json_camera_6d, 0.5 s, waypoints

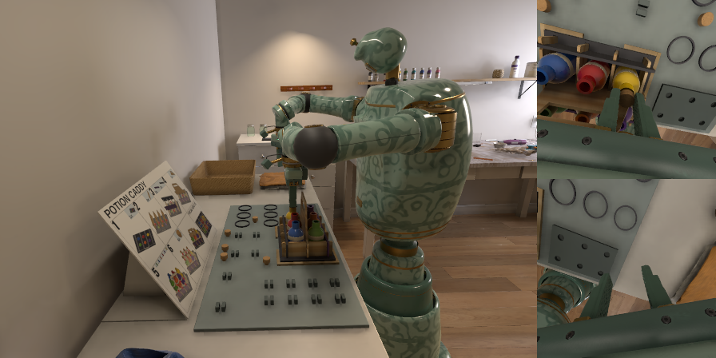R 63 -57 1221, 3 95 30, -58 -22 78, 42. L 78 72 977, 2 95 31, 0 -31 95, 20. Base. Camera 496, -3 -95 -30
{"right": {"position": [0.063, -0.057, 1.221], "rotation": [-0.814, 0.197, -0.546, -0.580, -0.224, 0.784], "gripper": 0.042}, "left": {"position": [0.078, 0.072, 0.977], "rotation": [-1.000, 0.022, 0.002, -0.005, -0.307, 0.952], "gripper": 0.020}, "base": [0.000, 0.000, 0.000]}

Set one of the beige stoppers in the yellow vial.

{"right": {"position": [0.063, -0.057, 1.221], "rotation": [-0.814, 0.197, -0.546, -0.579, -0.224, 0.784], "gripper": 0.042}, "left": {"position": [0.078, 0.085, 0.981], "rotation": [-1.000, 0.021, 0.002, -0.004, -0.307, 0.952], "gripper": 0.000}, "base": [0.000, 0.000, 0.000]}
